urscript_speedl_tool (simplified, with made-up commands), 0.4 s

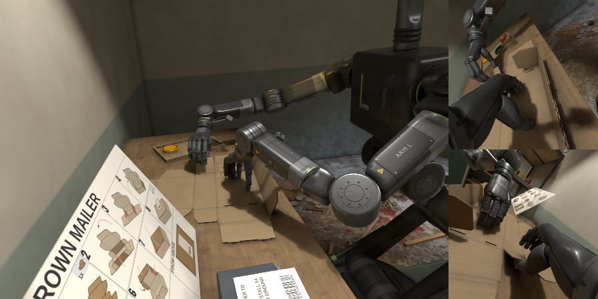R -96 436 934, 0 89 -46, -14 -46 -88, 32, tips 15 23 124, 21 70 126, 4 70 125, -12 71 122, -27 73 109. L 35 461 817, -1 100 0, 35 1 -94, 72, tips 15 -2 124, 21 -90 125, 4 -89 125, -13 -91 122, -28 -92 108. Base. Camera 1277, -2 39 92, 100 6 0

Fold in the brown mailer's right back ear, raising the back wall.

right: speedl(in_tool([0.022, 0.091, 0.008, 0.86, 0.09, -0.28]), a=5)
right: rq_move(174)
right: set_thumb([0.000, 0.000, 0.000])
right: set_index([0.000, 0.000, 0.000])
right: set_middle([0.000, 0.000, 0.000])
right: set_ring([0.000, 0.000, 0.000])
right: set_little([0.000, 0.000, 0.000])
left: speedl(in_tool([-0.002, 0.001, 0.005, 0.00, 0.00, 0.00]), a=5)
left: rq_move(55)
left: set_thumb([0.000, 0.000, 0.000])
left: set_index([0.000, 0.000, 0.000])
left: set_middle([0.000, -0.005, 0.001])
left: set_ring([0.000, 0.000, 0.000])
left: set_little([0.000, 0.000, 0.000])
set_base([0.000, 0.000, 0.000])
